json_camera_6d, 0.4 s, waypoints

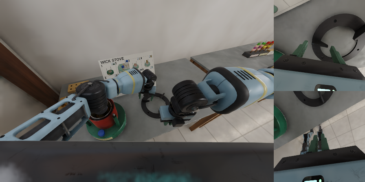R 143 145 420, -1 63 78, 100 -4 4, 12. L 66 53 682, -1 64 77, 98 16 -13, 76. Base. Camera 618, 0 -64 -77
{"right": {"position": [0.143, 0.145, 0.420], "rotation": [-0.054, -0.778, 0.626, 0.999, -0.037, 0.040], "gripper": 0.012}, "left": {"position": [0.066, 0.053, 0.682], "rotation": [0.205, -0.752, 0.627, 0.979, 0.161, -0.127], "gripper": 0.076}, "base": [0.000, 0.000, 0.000]}

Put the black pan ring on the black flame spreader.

{"right": {"position": [0.143, 0.145, 0.420], "rotation": [-0.054, -0.778, 0.625, 0.999, -0.037, 0.040], "gripper": 0.012}, "left": {"position": [0.068, 0.069, 0.699], "rotation": [0.214, -0.750, 0.626, 0.977, 0.168, -0.132], "gripper": 0.076}, "base": [0.000, 0.000, 0.000]}
